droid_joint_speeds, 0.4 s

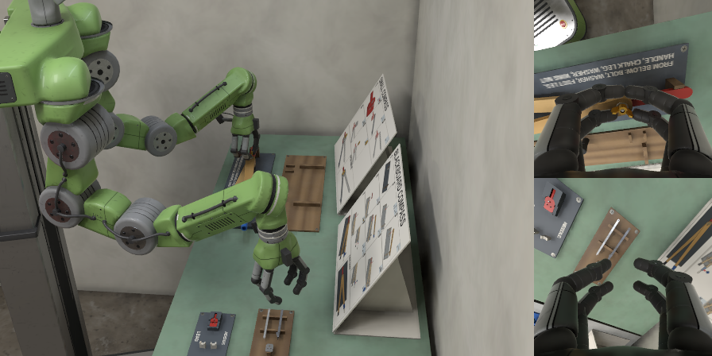R joints 26 -18 80 58 119 155 69, 466 -363 122, 11 4 -99, 93 35 11, 29, tips 18 -23 147, 18 22 147, -18 22 147, -18 -23 147. L joints 26 -2 53 62 62 -149 -83, 484 386 45, 0 -1 -100, 48 88 -1, 0, tips 18 8 130, 18 -5 130, -18 -14 131, -18 20 133. Torso joints 680. Base. Camera 292 -1435 1035, 12 85 -51, 99 -16 -4

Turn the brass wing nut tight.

[-0.64, -0.30, 0.09, 0.10, -0.29, -0.66, -0.24, 0.77, 0.000, 0.000, 0.000, 0.000, 0.000, 0.000, 0.000, 0.000, 0.000, 0.000, 0.000, 0.000, 0.00, 0.03, 0.02, 0.03, 0.16, -0.19, 0.17, 0.67, 0.000, 0.050, 0.004, 0.000, -0.058, 0.004, 0.000, -0.050, 0.002, 0.000, 0.045, 0.002, -0.009, 0.000, 0.000, 0.000]
